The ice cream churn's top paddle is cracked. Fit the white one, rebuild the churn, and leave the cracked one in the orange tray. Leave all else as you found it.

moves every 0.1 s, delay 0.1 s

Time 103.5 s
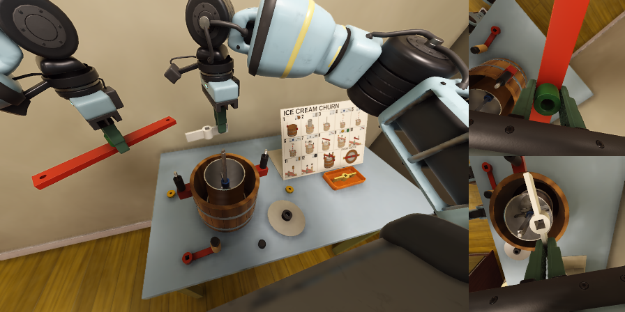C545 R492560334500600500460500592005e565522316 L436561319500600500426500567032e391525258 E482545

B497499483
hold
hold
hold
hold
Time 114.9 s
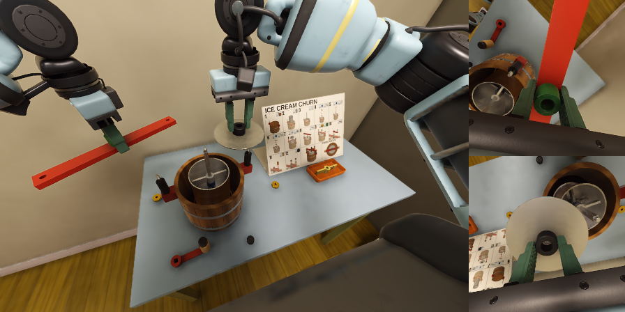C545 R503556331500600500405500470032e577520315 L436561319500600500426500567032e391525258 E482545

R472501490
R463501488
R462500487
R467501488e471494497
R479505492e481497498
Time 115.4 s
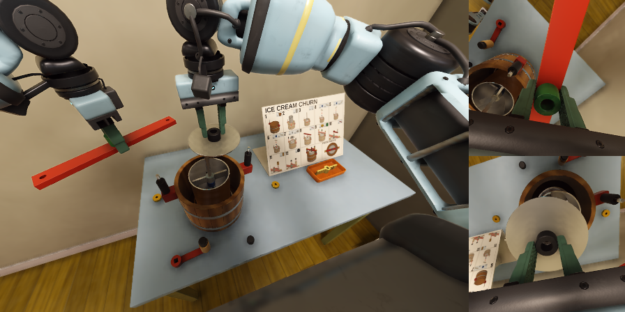C545 R486557325500600500405500470032e563519315 L436561319500600500426500567032e391525258 E482545

R490510496
R497512499
R499513500
R500513500
R500515499
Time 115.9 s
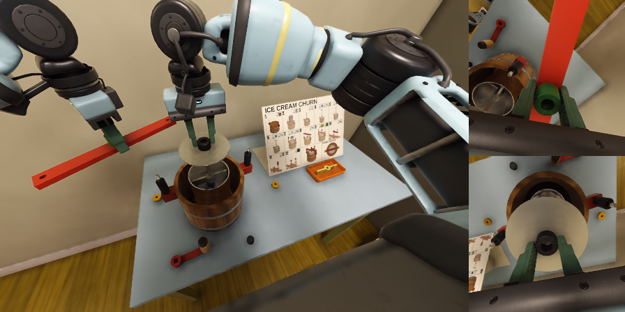C545 R481563323500600500405500470032e558521315 L436561319500600500426500567032e391525258 E482545

R501521499
R501527500
R500529500
R500529500
R500526499
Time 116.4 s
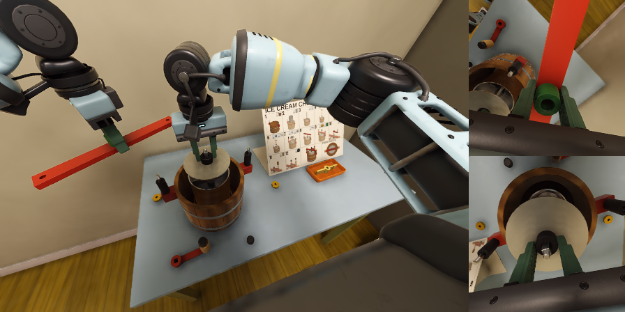C545 R481577323500600500405500470032e559528317 L436561319500600500426500567032e391525258 E482545

R500521499
R500515500
R500510499
R500505499
hold
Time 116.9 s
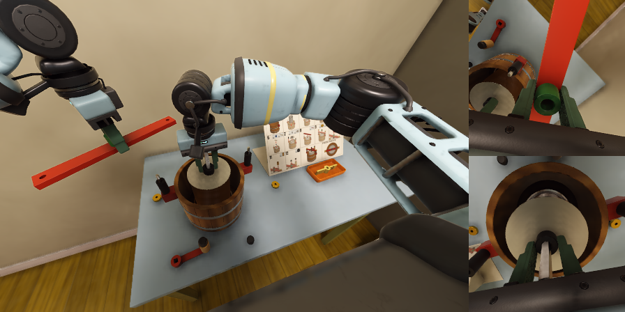C545 R481586323500600500405500470032e559533318 L436561319500600500426500567032e391525258 E482545

hold
R501500500500499500517
hold
R500500500
hold
R500498500
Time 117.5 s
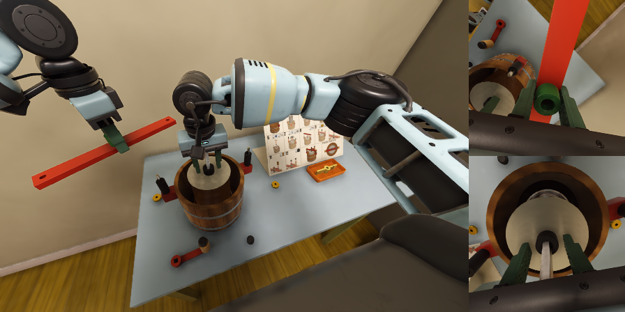C545 R482586323500600500405500469049e559534318 L436561319500600500426500567032e391525258 E482545

R500494500
R500484500
R500472500
R500462499e499477496 Le500500500
R500458499
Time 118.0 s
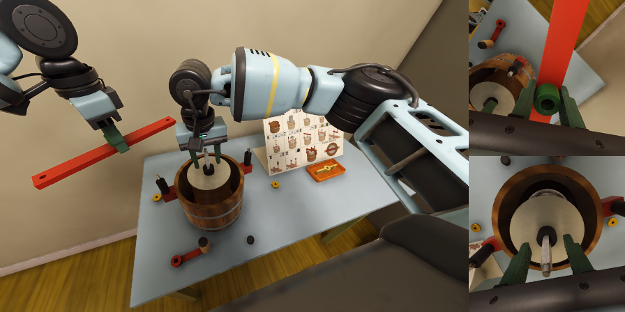C545 R482580323500600500405500469049e559530318 L436561319500600500426500567032e391525258 E482545

R503459498
R508463495
R519471493
R534484492500499500500
R547498496500498500500
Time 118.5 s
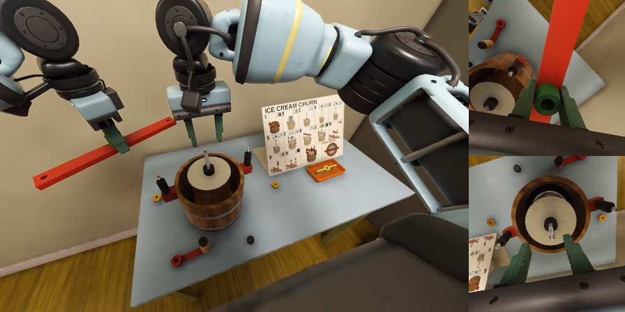C545 R486560321500600500405500469049e562520316 L436562319500600500426500567032e391525258 E482545

R553511501500497500500
R553522505500497500500e554514495 L505499501500501500500
R550529509500497500500 L513499501500502500500
R547533513499497499500 L528500503500506500500
R544537515499497499500 L544501505500511500500
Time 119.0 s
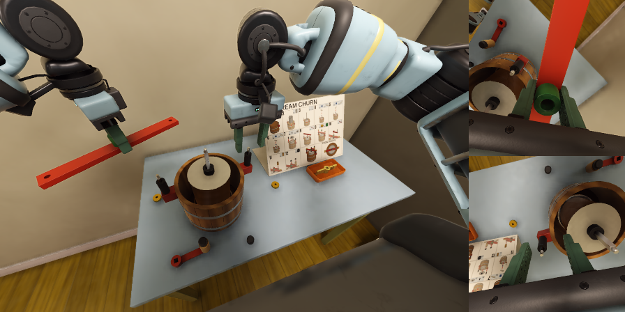C545 R513566323499600501407500464049e589526314 L438561319500600500427500568032e392525259 E482545

R540541517500497500500 L556502507500515501500e534497523
R535543518500497500500 L561502507500517501500e540494523
R531546518500497499500 L560501506500518500500e544496523
R526548518500497499500 L557502506500517500500e544500520
R522551518500497500500 L549501505500513500500e540498515
